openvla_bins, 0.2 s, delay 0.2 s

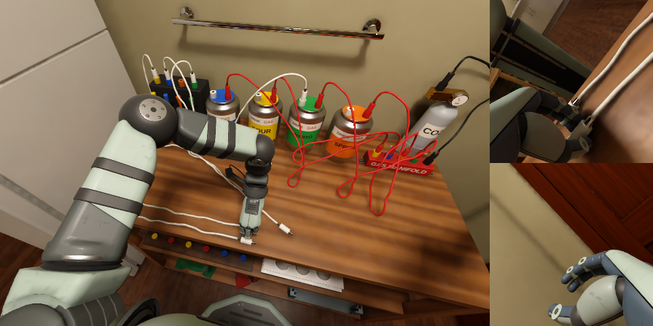R 643 7 363, 36 -80 47, 92 23 -31, 26, tips 12 20 104, 20 59 105, 5 58 105, -8 34 55. L 11 185 588, 5 66 75, 21 -74 63, 16, tips 13 -25 104, 20 -55 107, 5 -52 106, -8 -34 55. Base. Head 13 50. Camera 583, 0 -64 -77

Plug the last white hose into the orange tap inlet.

128 128 128 128 128 128 81 128 128 128 128 128 128 128 128 128 128 128 128 128 128 128 128 128 128 36 128 128 128 128 129 129 128 128 128 128 128 128 128 128 128 128 128
